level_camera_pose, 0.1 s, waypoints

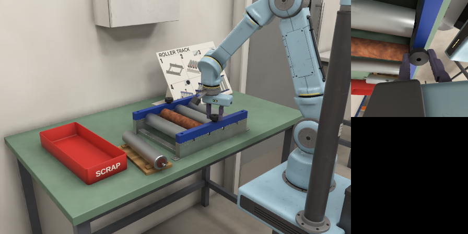R 127 477 1175, 0 100 1, 88 0 -47, 34. Base. Camera 589, 0 38 93, 100 1 0
R532619544500600501588500453034 B500500500

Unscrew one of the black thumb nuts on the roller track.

R531619541500600501598499521000
